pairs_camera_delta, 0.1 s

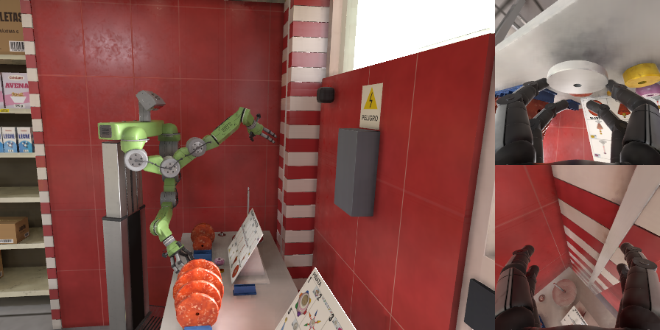R 96 -162 1924, 47 43 77, 82 11 -57, 126, tips 18 -74 147, 18 74 147, -18 74 147, -18 -74 147. L -306 524 1641, 62 78 -11, 36 -16 92, 84, tips 19 50 146, 18 -51 147, -18 -22 144, -18 23 144. Base. Camera 864, 1 -98 -17

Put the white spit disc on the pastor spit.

R: position x=+0 y=+0 z=+0 rotation rx=-0.1 ry=+0.0 rz=+0.0 thumb thumb_x=+0 thumb_y=+0 thumb_z=+0 index index_x=+0 index_y=+0 index_z=+0 middle middle_x=+0 middle_y=+0 middle_z=+0 ring ring_x=+0 ring_y=+0 ring_z=+0 | L: position x=+18 y=-35 z=+22 rotation rx=+0.1 ry=-5.6 rz=-0.9 grip=-14 thumb thumb_x=+0 thumb_y=-10 thumb_z=+0 index index_x=+0 index_y=+17 index_z=-1 middle middle_x=+0 middle_y=-10 middle_z=+2 ring ring_x=+0 ring_y=+10 ring_z=+2 | base forward=+0 left=+0 turn_left=+0.0
